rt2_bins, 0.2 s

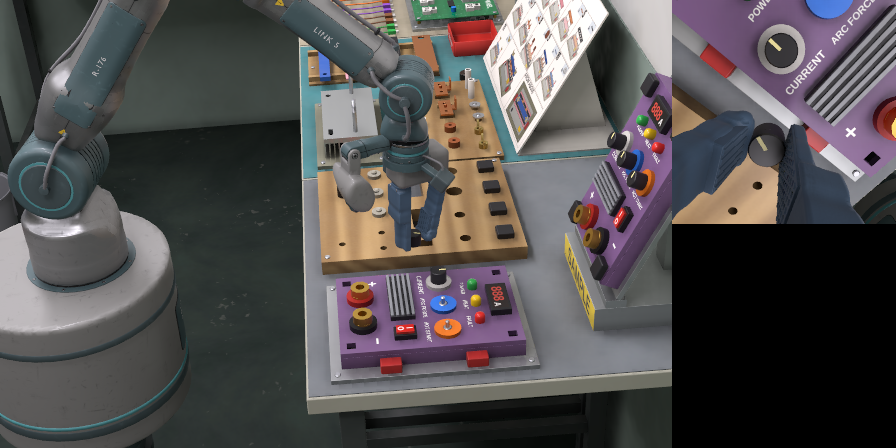R 498 -235 890, -4 0 -100, -99 -13 4, 23. Base. Camera 1 -1546 1827, 24 81 -54, 94 -33 -7

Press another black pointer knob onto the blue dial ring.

0 128 91 127 127 128 158 219 128 128 128
